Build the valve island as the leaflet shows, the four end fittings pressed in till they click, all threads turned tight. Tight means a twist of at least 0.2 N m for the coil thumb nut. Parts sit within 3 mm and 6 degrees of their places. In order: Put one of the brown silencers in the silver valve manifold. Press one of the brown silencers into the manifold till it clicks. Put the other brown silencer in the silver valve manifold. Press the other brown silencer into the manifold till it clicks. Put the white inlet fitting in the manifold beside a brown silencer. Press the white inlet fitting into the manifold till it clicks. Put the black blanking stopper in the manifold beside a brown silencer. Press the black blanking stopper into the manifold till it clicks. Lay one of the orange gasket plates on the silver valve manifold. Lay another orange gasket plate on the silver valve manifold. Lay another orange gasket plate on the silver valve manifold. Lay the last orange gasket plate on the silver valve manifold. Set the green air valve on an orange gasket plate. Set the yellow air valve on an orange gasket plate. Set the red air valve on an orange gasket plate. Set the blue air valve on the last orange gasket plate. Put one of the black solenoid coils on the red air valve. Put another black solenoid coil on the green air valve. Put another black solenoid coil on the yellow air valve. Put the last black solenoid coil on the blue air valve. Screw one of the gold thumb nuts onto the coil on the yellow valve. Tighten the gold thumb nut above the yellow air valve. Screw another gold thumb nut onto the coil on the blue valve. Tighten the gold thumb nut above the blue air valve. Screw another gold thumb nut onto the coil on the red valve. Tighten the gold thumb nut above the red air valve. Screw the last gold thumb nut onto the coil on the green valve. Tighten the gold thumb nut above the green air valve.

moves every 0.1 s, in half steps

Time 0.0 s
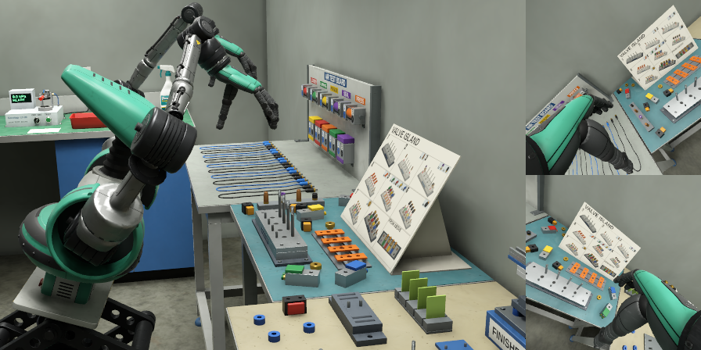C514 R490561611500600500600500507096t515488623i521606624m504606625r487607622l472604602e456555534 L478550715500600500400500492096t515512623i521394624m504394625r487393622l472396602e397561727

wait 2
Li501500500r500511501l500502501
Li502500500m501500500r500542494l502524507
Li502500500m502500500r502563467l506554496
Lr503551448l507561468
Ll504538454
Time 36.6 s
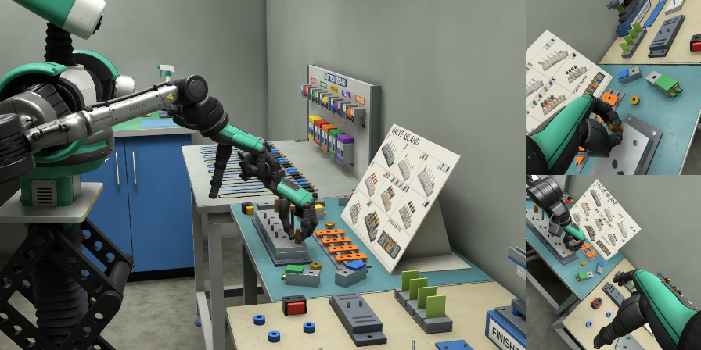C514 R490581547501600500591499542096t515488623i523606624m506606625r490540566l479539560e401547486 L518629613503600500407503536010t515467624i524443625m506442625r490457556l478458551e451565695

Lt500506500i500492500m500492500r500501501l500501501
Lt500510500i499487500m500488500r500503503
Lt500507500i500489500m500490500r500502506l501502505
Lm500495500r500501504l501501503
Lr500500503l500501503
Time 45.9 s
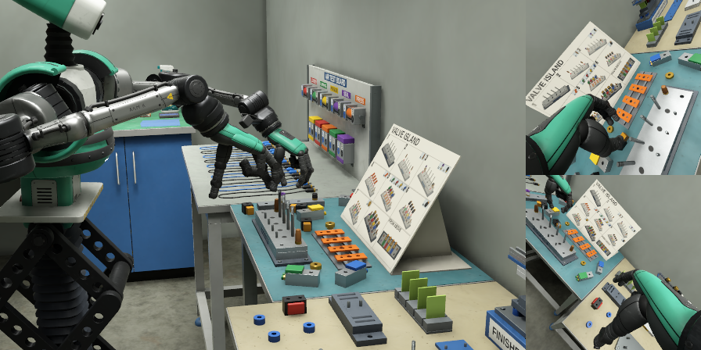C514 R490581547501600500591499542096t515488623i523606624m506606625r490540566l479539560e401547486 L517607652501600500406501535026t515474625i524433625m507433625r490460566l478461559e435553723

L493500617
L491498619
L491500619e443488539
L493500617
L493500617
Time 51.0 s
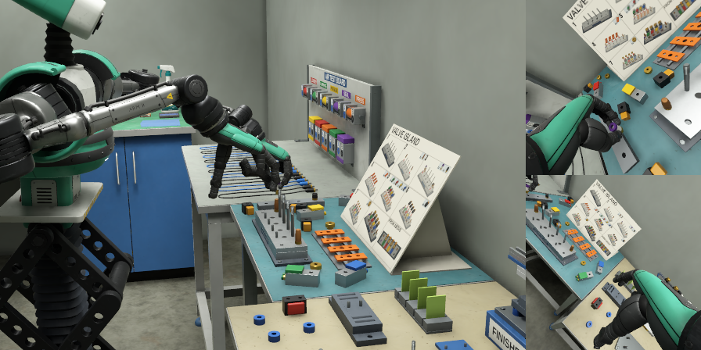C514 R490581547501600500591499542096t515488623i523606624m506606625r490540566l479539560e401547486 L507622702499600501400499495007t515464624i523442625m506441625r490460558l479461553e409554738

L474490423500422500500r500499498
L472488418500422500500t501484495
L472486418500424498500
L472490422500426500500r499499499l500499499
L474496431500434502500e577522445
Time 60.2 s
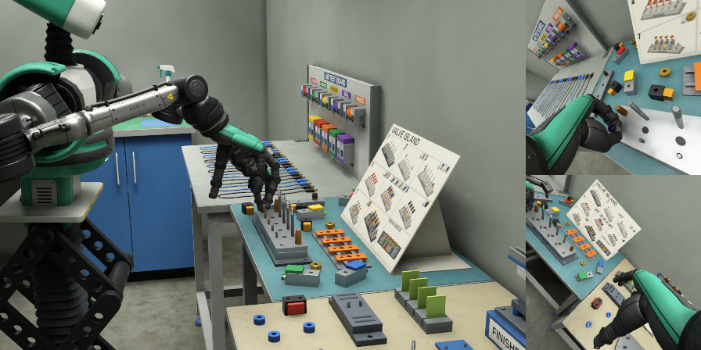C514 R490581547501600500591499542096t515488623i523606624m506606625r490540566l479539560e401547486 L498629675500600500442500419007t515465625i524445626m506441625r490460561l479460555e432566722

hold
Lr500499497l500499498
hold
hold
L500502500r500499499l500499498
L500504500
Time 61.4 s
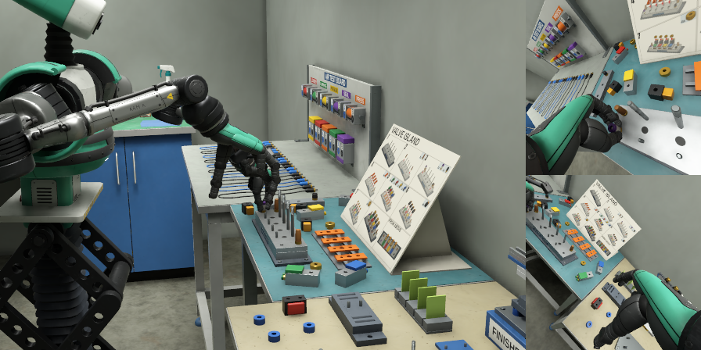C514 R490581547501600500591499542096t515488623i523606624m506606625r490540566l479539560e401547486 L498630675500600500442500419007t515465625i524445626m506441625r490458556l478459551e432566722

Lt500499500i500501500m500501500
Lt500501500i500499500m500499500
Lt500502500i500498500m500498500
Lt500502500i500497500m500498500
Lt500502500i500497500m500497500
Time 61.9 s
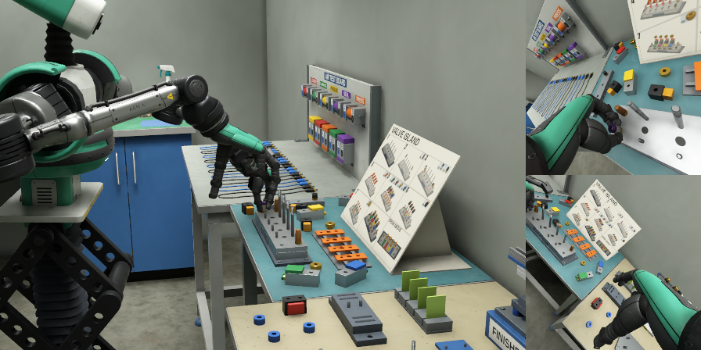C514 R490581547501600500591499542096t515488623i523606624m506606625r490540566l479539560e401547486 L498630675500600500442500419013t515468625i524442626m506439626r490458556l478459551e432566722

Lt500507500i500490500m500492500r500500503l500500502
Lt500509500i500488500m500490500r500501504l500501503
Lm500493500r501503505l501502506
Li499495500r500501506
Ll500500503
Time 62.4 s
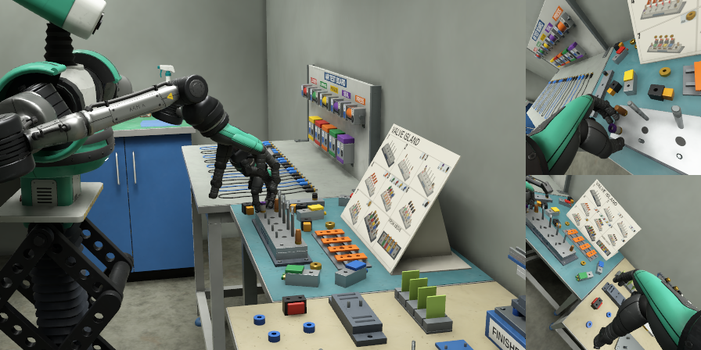C514 R490581547501600500591499542096t515488623i523606624m506606625r490540566l479539560e401547486 L498630675500600500442500419032t515477625i524430626m506430626r490460563l479461557e432566722

Lr500499503l500500502
Lr500500502l500500502
hold
L498498500t500499500
hold
L500498500
hold
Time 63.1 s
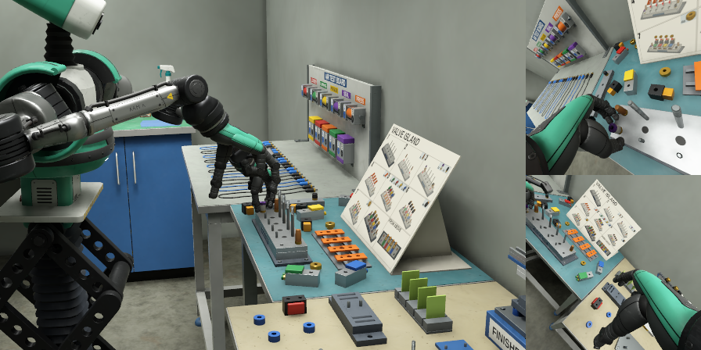C514 R490581547501600500591499542096t515488623i523606624m506606625r490540566l479539560e401547486 L498629675500600500442500419032t515476625i523430626m506430626r490460566l478461559e432566722

L500488500
L500472500
L505462507
L512466519
L517484526
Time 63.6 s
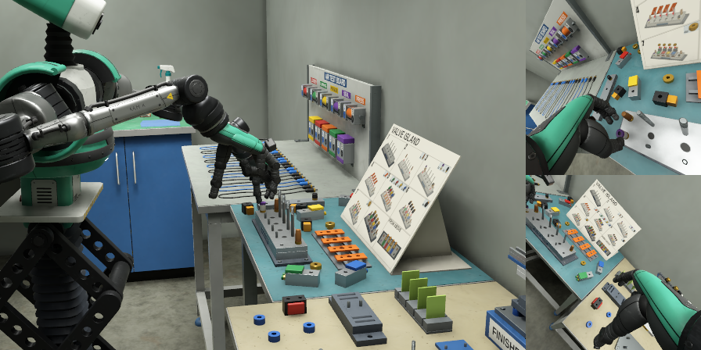C514 R490581547501600500591499542096t515488623i523606624m506606625r490540566l479539560e401547486 L499623677500600500441500419032t515476625i523430626m506430626r490460566l478461559e431564723

L517504524
L511518517
L505524507
L499530504
L499540504t501498499
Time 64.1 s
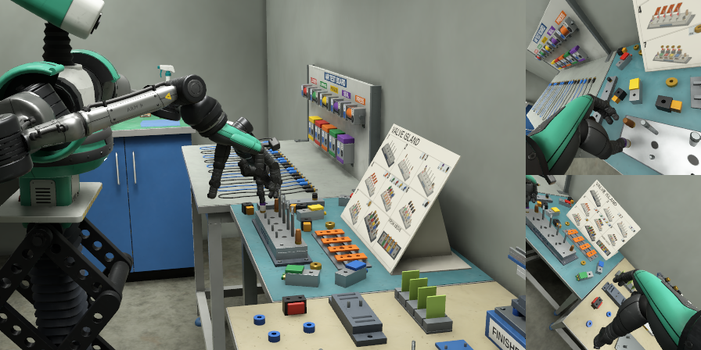C514 R489581547501600500591499542096t515488623i523606624m506606625r490540566l479539560e401547486 L502624679501600499441500419034t514479625i523430626m506430626r490460566l478461559e431564724

L499544506t501497499
hold
Lt503496500
Lt503495501
Lt504495501
hold
Lt504494501
Lt505494501
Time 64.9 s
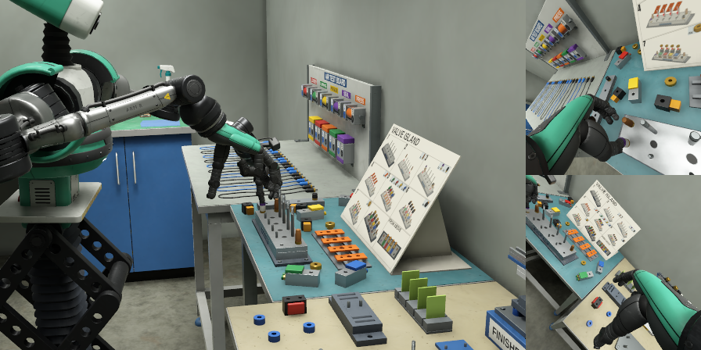C514 R489581546501600500591499542096t515488623i523606624m506606625r490540566l479539560e401547486 L502625679500600497441498419034t513479624i523430626m506430626r490460566l478461559e430564724

Lt505494502
Lt505493501
hold
Lt506493500
hold
Lt506493500
Lt506492500
hold
Lt507492500
hold
hold
Lt507492499
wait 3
Lt507491499
L501530506t508491499e505502495
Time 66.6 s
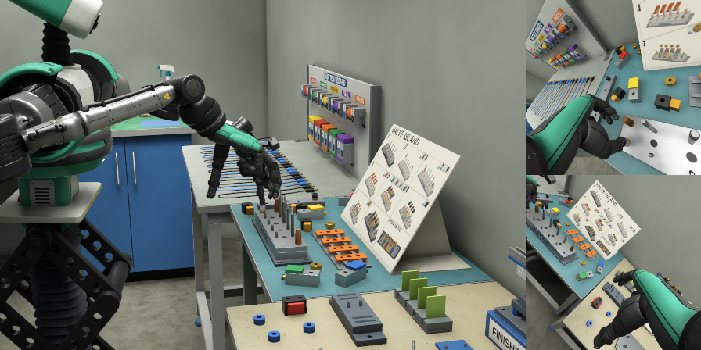C514 R489581546501600500591499542096t515488623i523606624m506606625r490540566l479539560e401547486 L501624679500600497441498419033t514477624i523430626m506430626r490460566l478461559e430564724

L501512506
L498498502
L490488488
L485492476t501497499
L481508473t495505500
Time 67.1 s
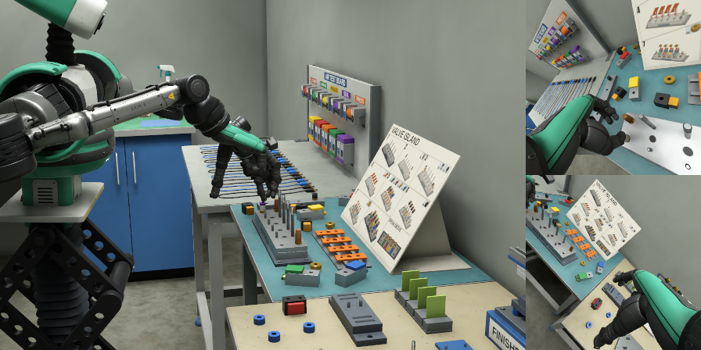C514 R490581547501600500591499542096t515488623i523606624m506606625r490540566l479539560e401547486 L499623677500600500441500419025t521469624i523430626m506430626r490460566l478461559e431564724

L486528481t494507501
L494538491t495506501
L500532500
L502518502
hold
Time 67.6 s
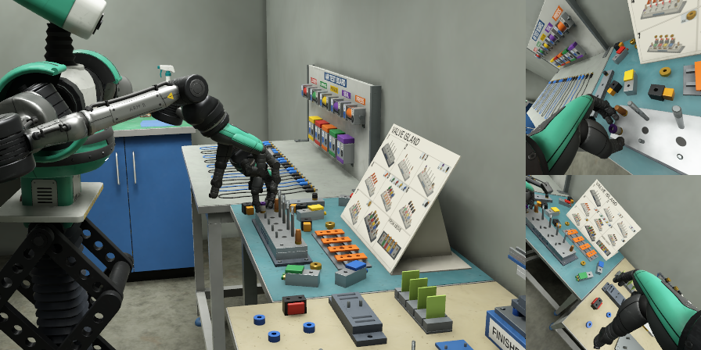C514 R490581547501600500591499542096t515488623i523606624m506606625r490540566l479539560e401547486 L498630675500600500442500419032t515476625i523430626m506430626r490460566l478461559e432567722

hold
hold
Lt500494500i500507500m500506500
hold
Lt500494500i500507500m500506500
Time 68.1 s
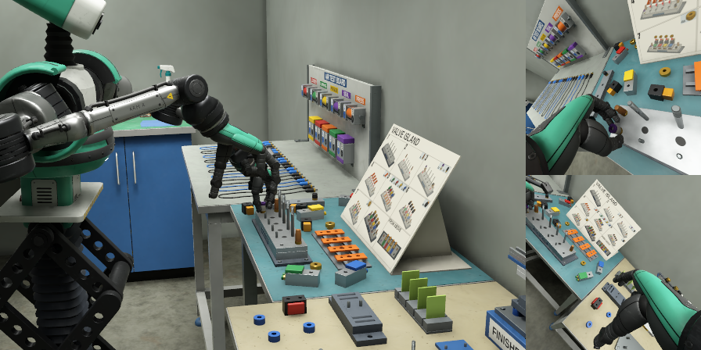C514 R490581547501600500591499542096t515488623i523606624m506606625r490540566l479539560e401547486 L498630675500600500441500419021t515471625i523436626m506435626r490460566l478461559e432567722

Lt500495500i500507500m500506500
Lt500496500i500507500m500506500
Lt500495500i500507499m500506499
Lt500495500i500507499m500506499
Lt500500499i500507500m500501500
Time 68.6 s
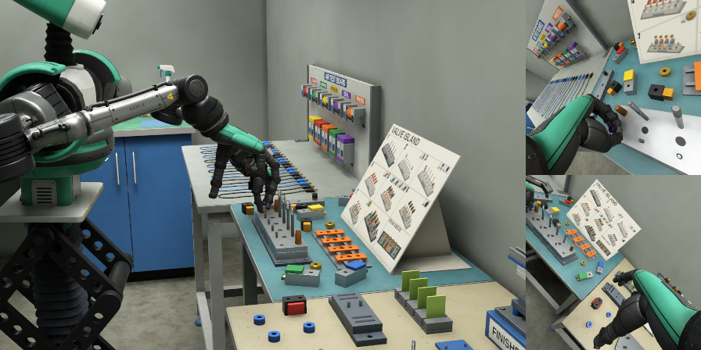C514 R490581547501600500591499542096t515488623i523606624m506606625r490540566l479539560e401547486 L498630675500600500442500419009t515467625i524444626m506441626r490460566l478461559e432567722

Lt500495498i500502499m500503499
Lt501488496i499504497m500505497r500500498l501500498
Lt502483495i498505497m500508496r500500497
Lt501487496i499504498m500506497l501499497
L500498500i499505498r500500497
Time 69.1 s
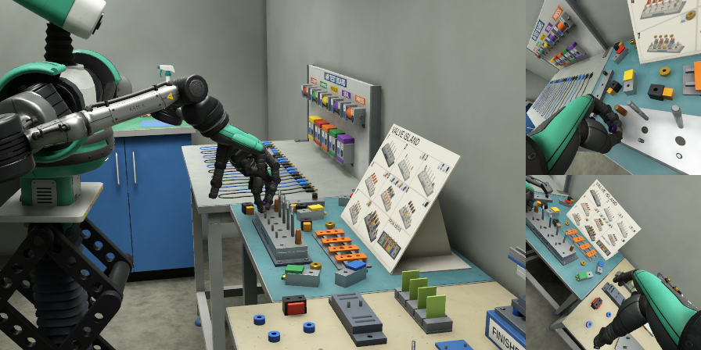C514 R490581547501600500591499542096t515488623i523606624m506606625r490540566l479539560e401547486 L498630675500600500441500419007t515466624i524445625m507442625r490460563l479460557e432567722

L500496500r500500497l500500498
L500494500t501487496m499507497l500500498
L500492500r500500497l500500498
L500490500t501485495i498506497m499508496l500499498
Lt501484495i498507498m500509496r500499497l500499498
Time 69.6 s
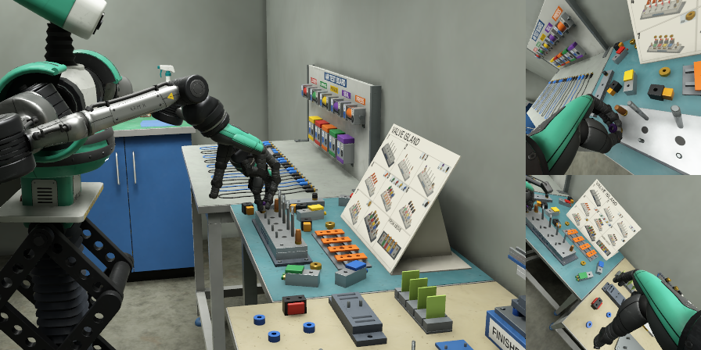C514 R490581547501600500591499542096t515488623i523606624m506606625r490540566l479539560e401547486 L498629675500600500441500419007t515465624i524445625m506442625r490460559l478459553e432567722

Lt502483494i498507497l500499498
Lr500499498l500499498
Lr500499499
Lt501487496i499505498m499507497
Lt500496499i500502500m500502499
Lt500501500i500499500m500499500r500501501l500500501
Lt500501500i500498500m500499500
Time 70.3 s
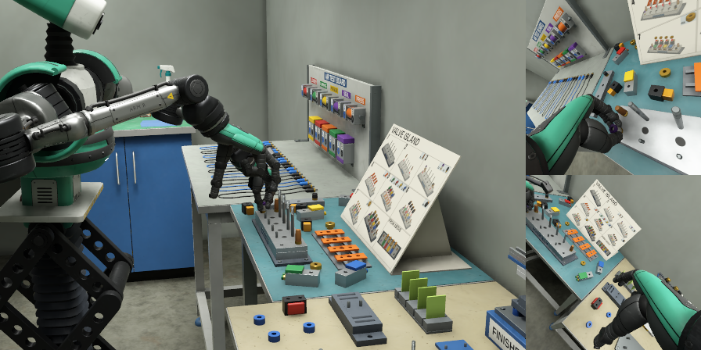C514 R490581547501600500591499542096t515488623i523606624m506606625r490540566l479539560e401547486 L498629675500600500442500419008t516466625i524445625m506441626r490458557l478458551e432566722

Lt500501500i500497500m500498500
Lt500502500i500497500m500498500
Lt500505499i500493500m500495499r500500501l500501501
Lt500508499i500491500m500493499r500500504l501502503
Lt500505500r500501504l501502505
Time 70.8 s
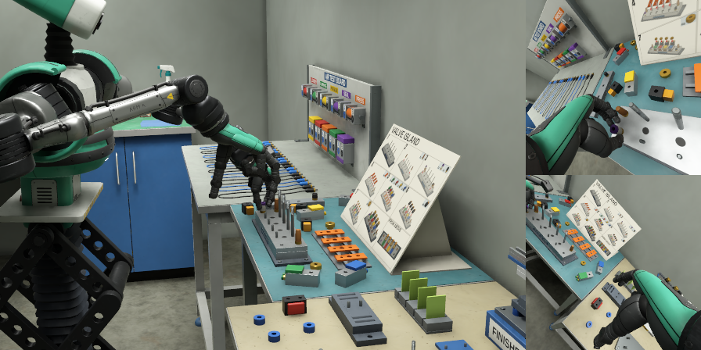C514 R490581547501600500591499542096t515488623i523606624m506606625r490540566l479539560e401547486 L498628675500600500442500419023t516473624i524436625m506434625r490460560l478460554e432566722

Li500495500m500497500r500502503
Lt499500500r500500502l500501504
Lr500500502
Lr500500502l500500502
Lr500500502
L500496500
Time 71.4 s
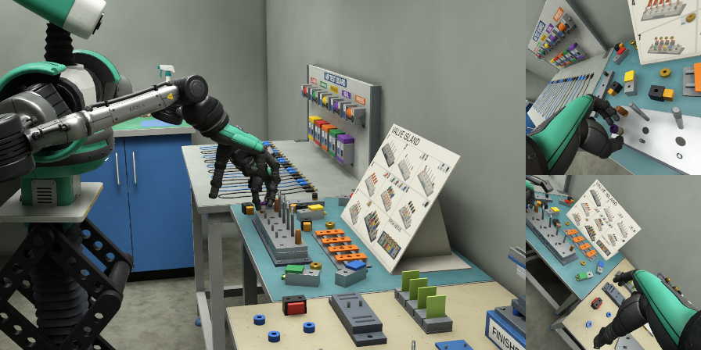C514 R490581547501600500591499542096t515488623i523606624m506606625r490540566l479539560e401547486 L498628675500600500442500419027t515474624i524433625m506432625r490461564l478461559e432566722

L500478500r500499501
L502458502500502500500r500499501e503480505
L512446513500510500500e495470515
L525446528500524500500
L546464553500542500500
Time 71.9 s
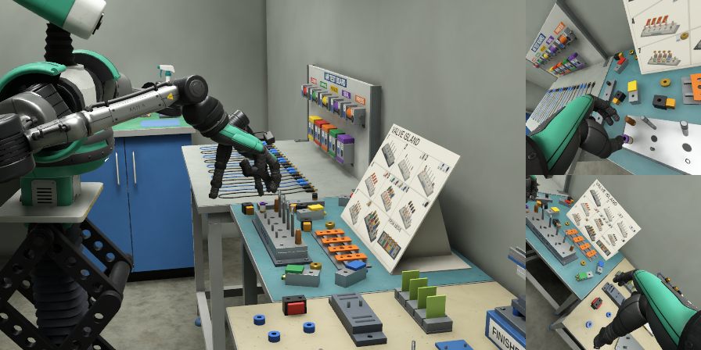C514 R490581547501600500591499542096t515488623i523606624m506606625r490540566l479539560e401547486 L500619677500600500436500423027t515474624i524433625m506432625r490460565l478461559e430561725

L562488573500560502500
L572504585500568500500
L574506585500572500500
L572506585500572500500
L572504583500570498500
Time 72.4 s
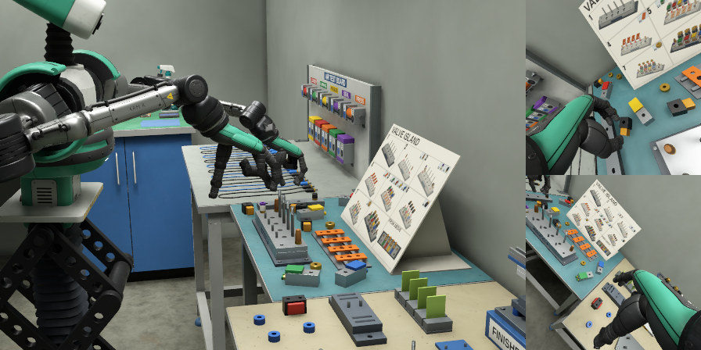C514 R490581547501600500591499542096t515488623i523606624m506606625r490540566l479539560e401547486 L519619698498600501403499476027t515474624i524433625m506432625r490460566l478461559e421557732

L569504578498566498500
L566504573498562498500e523496487
L563504571498558498500
L563506571500556498500
L548516553498546498500
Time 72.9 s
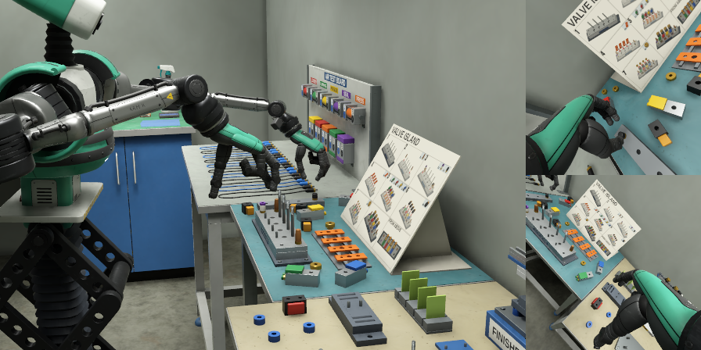C514 R490581547501600500591499542096t515488623i523606624m506606625r490540566l479539560e401547486 L536620716499600500404499526027t515474624i524433625m506432625r490460566l478461559e428558727

L528526531500530498500
L512524513500514498500
hold
hold
hold
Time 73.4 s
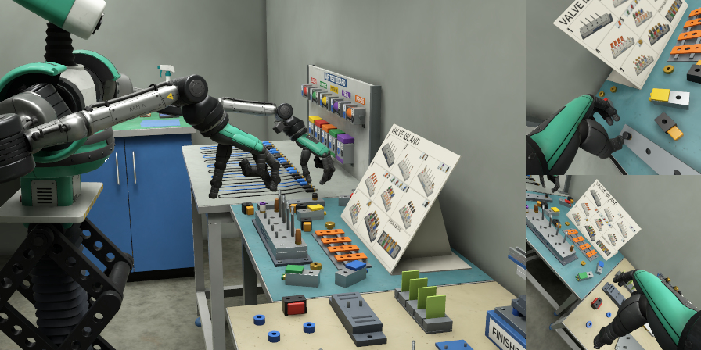C514 R490581547501600500591499542096t515488623i523606624m506606625r490540566l479539560e401547486 L538623719500600500406500535027t515474624i524433625m506432625r490460566l478461559e434561721

hold
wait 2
L497516503
L497532505
L497546505502500502500
L500544502
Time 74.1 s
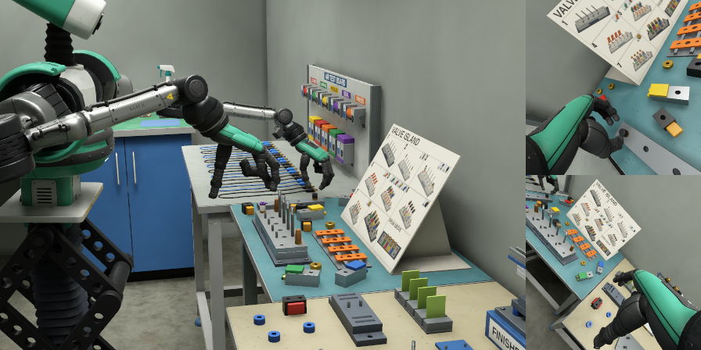C514 R490581547501600500591499542096t515488623i523606624m506606625r490540566l479539560e401547486 L538629720500600500406500535027t515474624i524433625m506432625r490460566l478461559e435564720

L500538500
L498526500
L498512500
hold
hold
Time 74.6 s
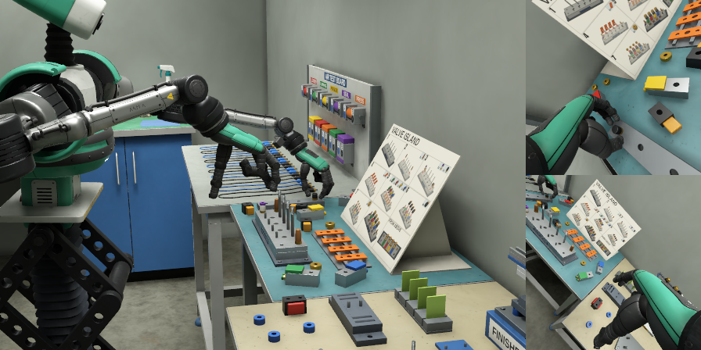C514 R490581547501600500591499542096t515488623i523606624m506606625r490540566l479539560e401547486 L537635720499600501406499535027t515474624i524433625m506432625r490460566l478461559e436566718

hold
Lt500496500i499504500m500505500
hold
Lm500505500
Lt500497500i500504500m500505500
Lt500497500m500505500
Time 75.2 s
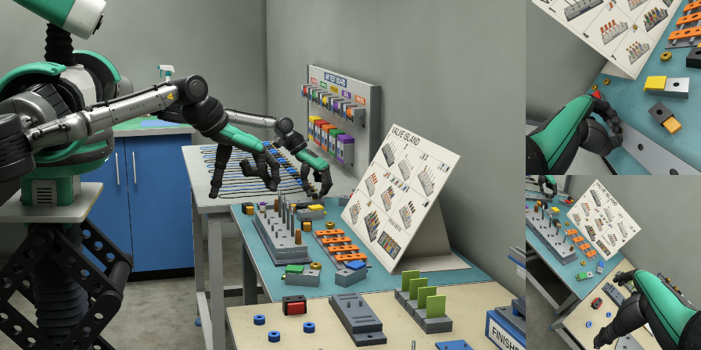C514 R490581547501600500591499542096t515488623i523606624m506606625r490540566l479539560e401547486 L537635720499600501406499535016t515469624i523438625m506439625r490460566l478461559e436566718

Lt500497500i500504500m500505500
Lt500497500i500504500m500505500
Lt500496500i500504500m500505500
Lt500501500i500504500m500500499
L500500500i500504500m500499499
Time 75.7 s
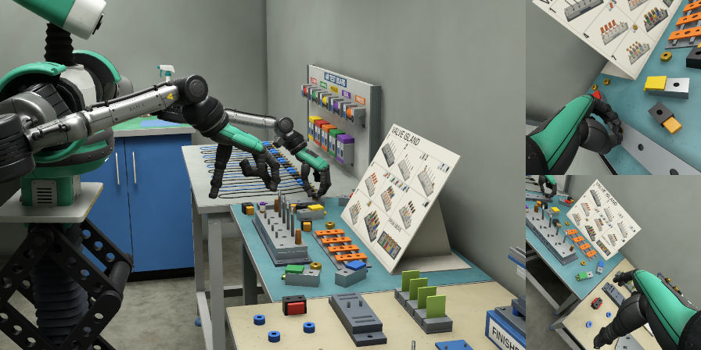C514 R490581547501600500591499542096t515488623i523606624m506606625r490540566l479539560e401547486 L537635720499600501406499535011t515469625i524443625m507443626r490460566l478461559e436566718

Lt500498500i500499500m500502499
Lt501490498i500501499m500506499
Lt501485496i499504498m499508498r500500497l501500497
Lm499507497
L500488500i499506498m499507496
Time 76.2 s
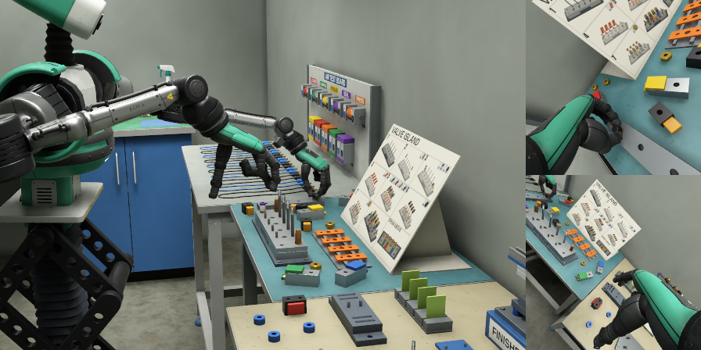C514 R490581547501600500591499542096t515488623i523606624m506606625r490540566l479539560e401547486 L537635720499600501406499535008t515466624i524443625m506444626r491460563l479461557e436566718

L500466500r500500497l501500498
L500442500l500500498
L500426498
L495418493t501487496m500508497r499500497l500500498e484460525
L489414483l500499498e479458530
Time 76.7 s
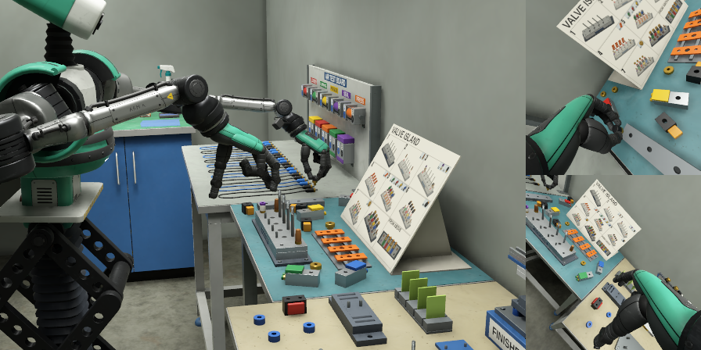C514 R490581547501600500591499542096t515488623i523606624m506606625r490540566l479539560e401547486 L537621719500600501406499535007t515466624i524444625m506444625r490460560l479460554e433560722

L477424462r500499497l500499498
L462442439498502500500t501485495i498506498m499509496r500499498l500499498
L448462417t501483494m499510495
L439482403500502500500i498507497r500499499l500499499
L437494394500502500500l500499499
